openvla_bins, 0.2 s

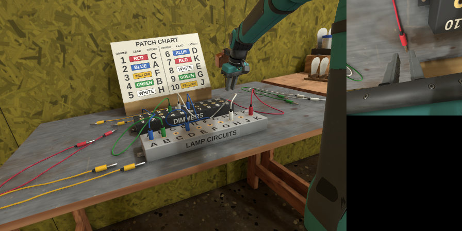R 271 -133 899, -2 77 64, -92 24 -32, 18. Camera 312, -11 -92 -36

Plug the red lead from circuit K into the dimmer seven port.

128 129 129 132 126 131 65
